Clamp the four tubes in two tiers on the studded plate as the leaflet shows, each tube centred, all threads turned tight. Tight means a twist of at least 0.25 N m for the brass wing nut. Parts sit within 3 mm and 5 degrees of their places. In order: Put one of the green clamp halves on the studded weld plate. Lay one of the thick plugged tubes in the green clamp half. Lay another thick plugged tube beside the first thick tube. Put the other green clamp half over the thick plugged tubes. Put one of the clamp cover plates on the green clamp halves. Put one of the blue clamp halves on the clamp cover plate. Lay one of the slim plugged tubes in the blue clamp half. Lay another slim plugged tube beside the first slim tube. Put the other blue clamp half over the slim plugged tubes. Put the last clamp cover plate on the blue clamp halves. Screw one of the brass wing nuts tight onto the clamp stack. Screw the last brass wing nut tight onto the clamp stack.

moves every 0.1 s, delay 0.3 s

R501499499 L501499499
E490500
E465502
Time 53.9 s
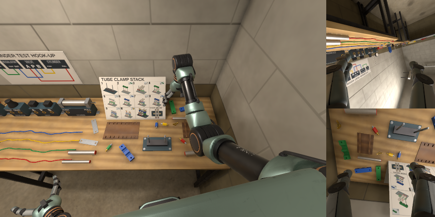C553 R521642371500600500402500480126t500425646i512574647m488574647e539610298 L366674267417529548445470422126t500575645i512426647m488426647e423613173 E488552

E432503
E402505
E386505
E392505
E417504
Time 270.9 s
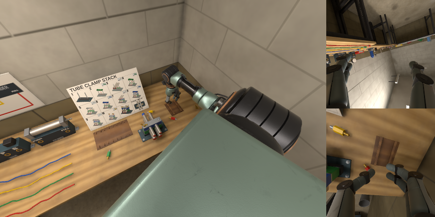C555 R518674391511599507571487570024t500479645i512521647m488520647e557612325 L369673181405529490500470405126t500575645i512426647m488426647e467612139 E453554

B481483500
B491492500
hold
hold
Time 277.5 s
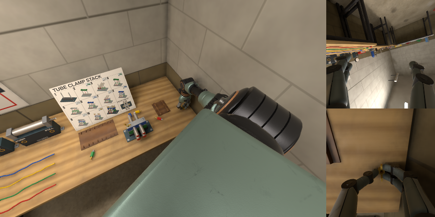C555 R538703397501600500587499549006t500488644i512511646m488511646e558611328 L370673181405529490500470405126t500575645i512426647m488426647e470612139 E453554

R485472492507494502500t500508497i500492497m500493497
R474472486512488501500t500509497
R460478480517483501500t500510496i500491497m500492497
R449484475522479501500t500511495i500490496
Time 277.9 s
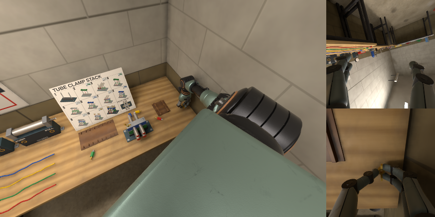C555 R538698397500600501587499549005t500488644i512511646m488510646e562610326 L370673181405529490500470405126t500575645i512426647m488426647e471612139 E453554

R442487473525478500500m500492497
R442486474525478497500
R442486475525477495500m500491496
R445486476523476492500
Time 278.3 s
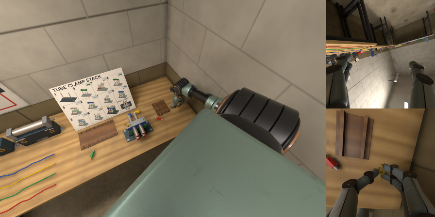C555 R523689391497597524574487566005t500488645i512510646m488510646e572612317 L369673181405529490500470405126t500575645i512426647m488426647e470612139 E453554

R452486477518475487500
R459486480512474484500
R467487483506472481500
R476489487501472480500
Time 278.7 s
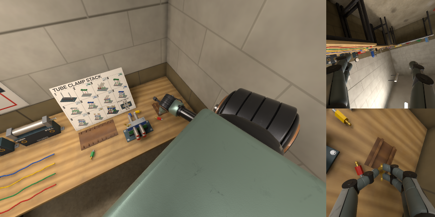C555 R499684381490584553549458577005t500488644i512510646m488510646e564625298 L370674182405529490500470405126t500575645i512426647m488426647e471612139 E453554

R481489489496472480500
R486491491493473481500
R489491492490472482500
R492491493489472483500
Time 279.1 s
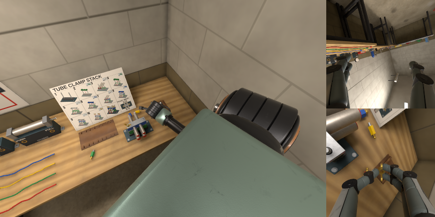C555 R485678375490581557505443582005t500488644i512510646m488510646e551630288 L370674182405529490500470405126t500575645i512426647m488426647e471612139 E453554

R493491493489472484500
R493491493488471486500
R493491493488471487500
R493491494488470489500
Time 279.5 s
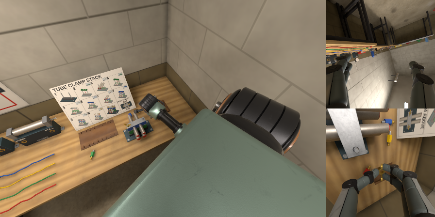C555 R480675371492590543460457581005t500488644i512510646m488510646e544630293 L370674182405529490500470405126t500575645i512426647m488426647e471612139 E453554

R493491493487469490500
R493491493487469492500
R493491493488470493500
R494493494489473495500
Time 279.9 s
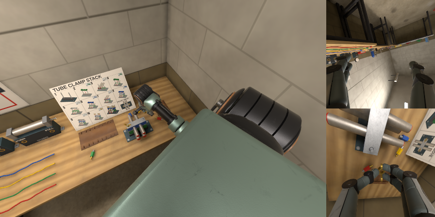C555 R477672367495597525424480562005t500488644i512510646m488510646e538629300 L370674182405529490500470405126t500575645i512426647m488426647e471612139 E453554

R495494495491479497500
R497495496493485498500
hold
R501498499499498500500
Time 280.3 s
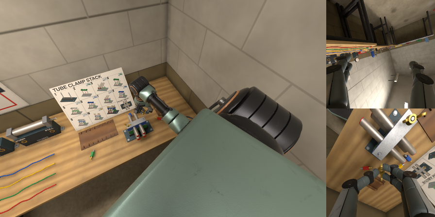C555 R474669364498600507404497527005t500488644i512510646m488510646e531626307 L370674182405529490500470405126t500575645i512426647m488426647e471612139 E453554

R501499499
hold
R500500498
R500501494
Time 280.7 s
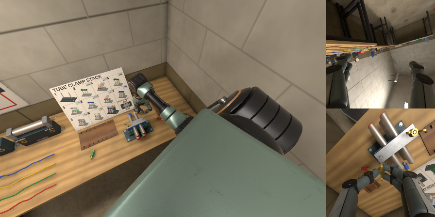C555 R473668363500600500401500514005t500488644i512510646m488510646e529625309 L370674181405529490500470405126t500575645i512426647m488426647e471612139 E453554

R500502489
R499503485
R499504485
R500506489
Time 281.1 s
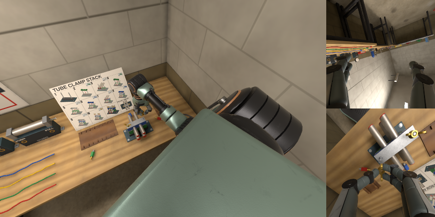C555 R473668362500600500401500514005t500488644i512510646m488510646e529625308 L370674181405529490500470405126t500575645i512426647m488426647e471612139 E453554

R501506496
R501504499
hold
hold
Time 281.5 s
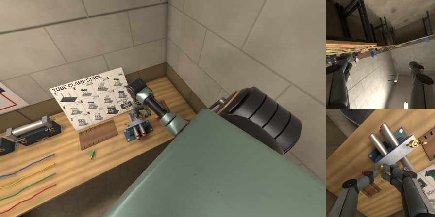C555 R472671358500600500401499514005t500488644i512510646m488510646e529627304 L370674182405529490500470405126t500575645i512426647m488426647e471612139 E453554

hold
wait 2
R502498500
hold
hold
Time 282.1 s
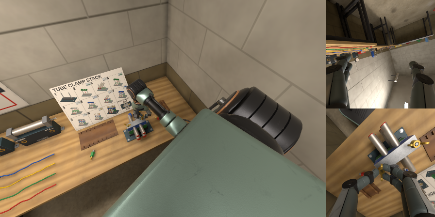C555 R472671357500600500401500514005t500488644i512510646m488510646e529627303 L370674182405529490500470405126t500575645i512426647m488426647e471612139 E453554

hold
R501500500500500499500
R501501499
R500502499
R500503499
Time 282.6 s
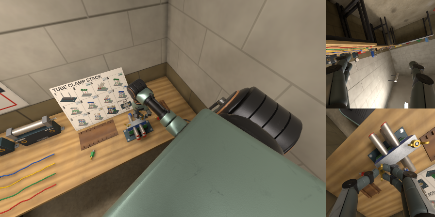C555 R472671357500600500401500514005t500488644i512510646m488510646e529627304 L370674182405529490500470405126t500575645i512426647m488426647e471612139 E453554

R500503500
R501501499
hold
hold
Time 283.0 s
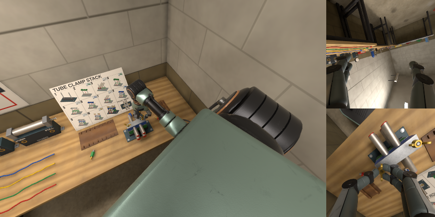C555 R472672358501600500401501514005t500488644i512510646m488510646e529627303 L370674182405529490500470405126t500575645i512426647m488426647e471612139 E453554

hold
R501501500
R501503500500503500500
R501503499500523500500
R501501499500545500500
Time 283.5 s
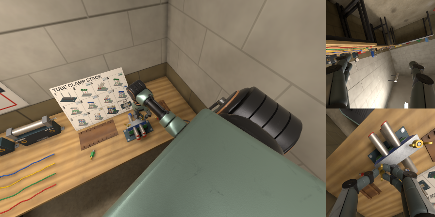C555 R472673357501600500401501514005t500488644i512510646m488510646e529627303 L370674182405529490500470405126t500575645i512426647m488426647e471612139 E453554

R501501499500557500500
R501501499500560500500
R500501499500561500500
R500501499500560500500
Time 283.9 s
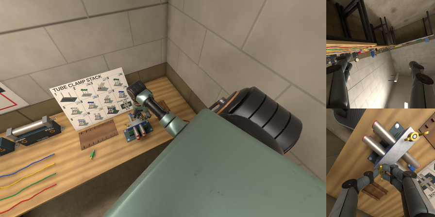C555 R472674358500600500409500542005t500488645i512510646m488510646e529627303 L370674182405529490500470405126t500575645i512426647m488426647e471612139 E453554

R500501499500560500500
R500501499500557501500
R500501499500537501500
hold
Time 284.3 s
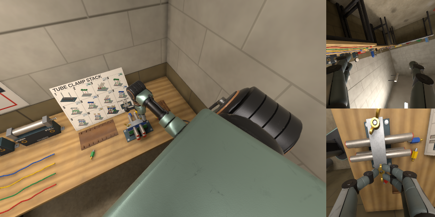C555 R472674357500600500470500595005t500488645i512509646m488510646e528627303 L370674182405529490500470405126t500575645i512426647m488426647e471612139 E453554

R501501499499503500500
hold
hold
R501500501t500508497i500493497m500493498
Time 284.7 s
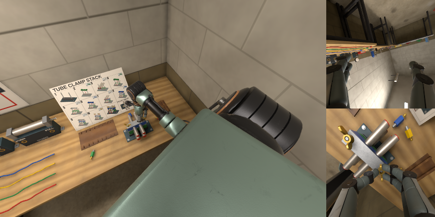C555 R471674357499600500523500597005t500488645i512509646m488510646e528627303 L370674182405529490500470405126t500575645i512426647m488426647e471612139 E453554

R501498503t500503499i500498499m500498499
R500497504t500499500i500501500m500501500
R499497506t500498500i500503500m500503500
R496497509501500500500t500498499i500504500m500504500
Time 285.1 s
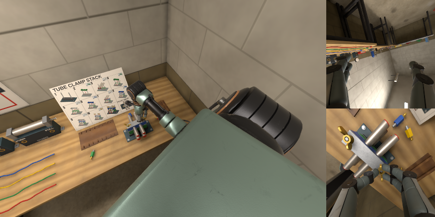C555 R471674357499600499524501597005t500488645i512509646m488510646e529627303 L370674182405529490500470405126t500575645i512426647m488426647e471612139 E453554

R494497511501499500500t500498499i500505500m500505500
R493498516500495500500t500490499i500513500m500513500
R494499520500490500500t500489500i500512501m500512501
R500499521501487500500t500491499i500510501
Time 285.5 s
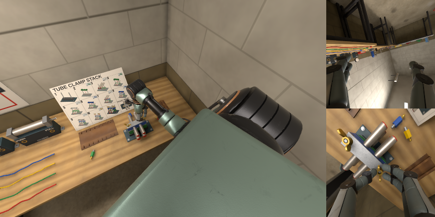C555 R471673359500600499524501597012t500482646i512511646m488512646e527626305 L370674182405529490500470405126t500575645i512426647m488426647e471612139 E453554

R508499519501486500500t500496499
R515499511500486500500
R520499503500486500500t500504499
R523501492500486499500t500505500
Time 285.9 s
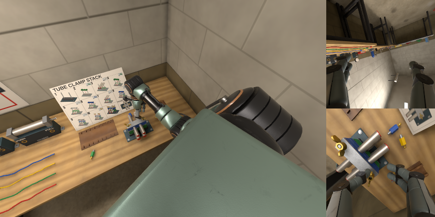C555 R468673366500600499513501599038t500468646i512523646m488524646e524623310 L370674182405529490500470405126t500575645i512426647m488426647e471612139 E453554

R519501483500485500500t500503500
R509501478500485500500t500501501
R497501477500486500500
R484500481499486499500t500496502
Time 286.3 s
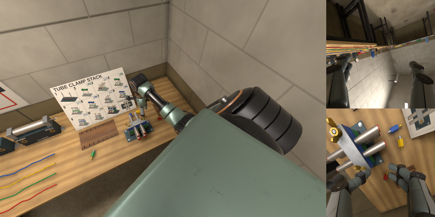C555 R474672367500600500495500600036t500471644i512525647m488525647e531624311 L370674181405529490500470405126t500575645i512426647m488426647e472612139 E453554

R476500487499486499500
R475499498500486500500t500496501
R478500506500486501500
R486499514500487501500
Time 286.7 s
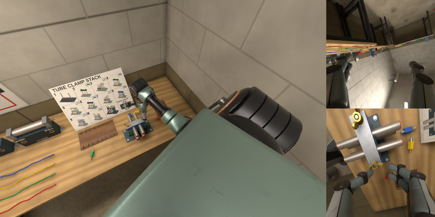C555 R472673361500600500475500597033t500474645i512525647m488525647e528626306 L369673181405529490500470405126t500575645i512426647m488426647e470612139 E453554

R494499518500487500500t500503500
R505499518500486500500
R513499514500486500500t500507499
R521500506501486500500t500506499
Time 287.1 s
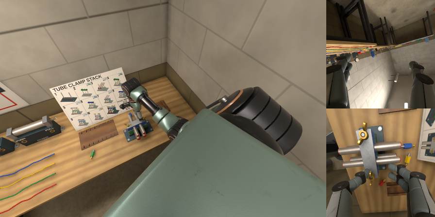C555 R465673362500600499457501590040t500467646i512525647m488525647e521624308 L370674182405529490500470405126t500575645i512426647m488426647e471612139 E453554

R524501496501486500500t500505499
R520501486500486500500t500501500
R512501479500486500500
R500501476500486500500t500495501
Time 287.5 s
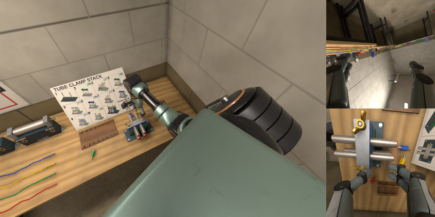C555 R468673367500600499441501581034t500474645i512525647m488525647e524623311 L370674182405529490500470405126t500575645i512426647m488426647e472612139 E453554

R490501476500486499500t500494501
R482500483499487499500t500494501
R477499490499487500500t500495501
R478499501500486500500
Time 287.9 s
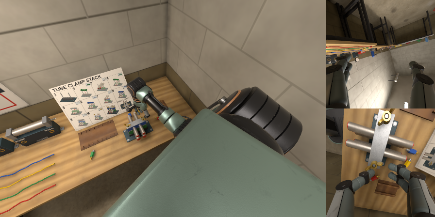C555 R471673361500600500427500568030t500477645i512525647m488525647e527626306 L370673181405529490500470405126t500575645i512426647m488426647e470612139 E453554

R484500509500487500500
R493499515500487501500t500504499
R501499518500486501500t500506499
R513500517501486500500t500506499
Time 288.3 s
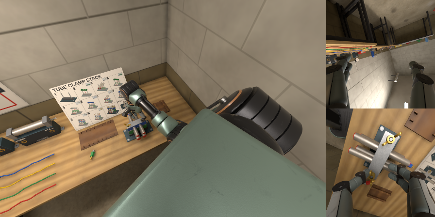C555 R463673358501600500415501553040t500468646i512525647m488525647e520625304 L370674182405529490500470405126t500575645i512426647m488426647e471612139 E453554

R521500512501486500500t500504499
R524501500500486500500
R522501489500486500500
R516501479500486500500t500497501
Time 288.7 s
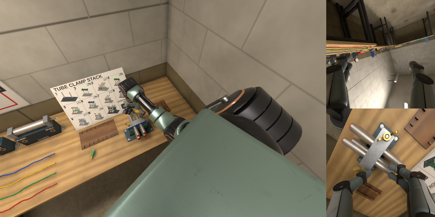C554 R463673364500600500407501536035t500472645i512525647m488525647e519623309 L370674182405529491500470405126t500575645i512426647m488426647e472612140 E453554

R507500475500486500500t500495502
R496500475499486500500t500495502
R487500479499487499500t500495501
R481500487500487500500
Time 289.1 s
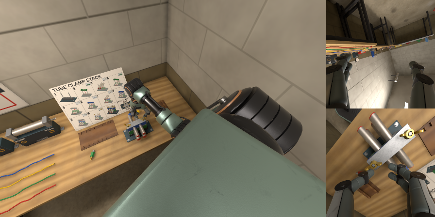C555 R469673360500600500402500518031t500477644i512525647m488525647e525626305 L370673181405529490500470405126t500575645i512426647m488426647e471612138 E453554

R479499496500487500500
R484499506500487500500t500503500
R490499513500487500500t500506499
R499499520501486501500t500508499
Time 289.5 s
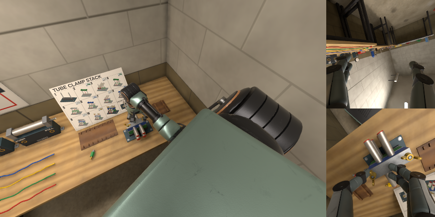C555 R465674353501600500400501499040t500468646i512525647m488525647e522627300 L370673182405529490500470405126t500575645i512426647m488426647e470612139 E453554

R507500525501485502500t500507499
R517502517500485501500t500504499
R522502507500485500500
R523501493500486500500t500497501
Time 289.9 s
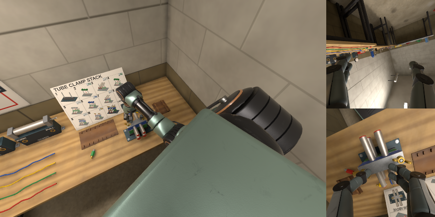C554 R461673357501600500402501481036t500471646i512525647m488525647e517625305 L370674182405529491500471404126t500575645i512426647m488426647e471612141 E453554

R521499482500486500500t500495502
R513499475500486500500t500494502
R505500476500487500500t500494501
R503501490500492500500
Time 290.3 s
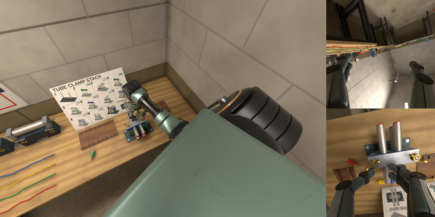C555 R468674359501600500408501462030t500478644i512525647m488525647e524626303 L370674181405529490500470405126t500575645i512426647m488426647e471612138 E453554

R506501505
R507501512t500501500
R507500510t500502500
R504499505t500503500
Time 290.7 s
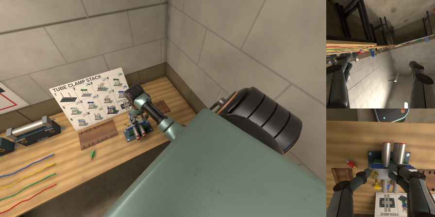C555 R470674353500600501415501447038t500470646i512525647m488525647e527628299 L370674182405529490500470405126t500575645i512426647m488426647e471612139 E453554

hold
hold
hold
Rt500505500i500496500m500495500
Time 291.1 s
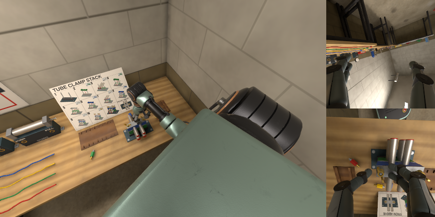C555 R473674356501600500415501447036t500472646i512525647m488525647e529627301 L370674181405529490500470405126t500575645i512426647m488426647e471612139 E453554

Rt500506500i500495500
Rt500506500i500495500m500495500
Rt500506500i500495500m500495500
Rt500502500i500498500m500498500
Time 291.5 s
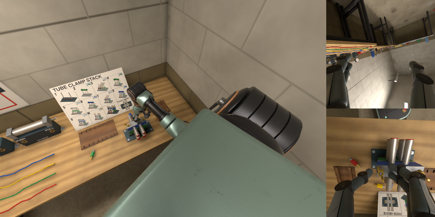C555 R473674356501600500415501447033t500474646i512525647m488524647e529627302 L370674182405529490500470405126t500575645i512426647m488426647e471612139 E453554

Rt500508497i500494498m500494498
R501500499500503500500t500502500i500497500m500497500
R499500499500520500500t500507498i500495499m500495499
R498500499500539501500t500512495i500492497m500491497
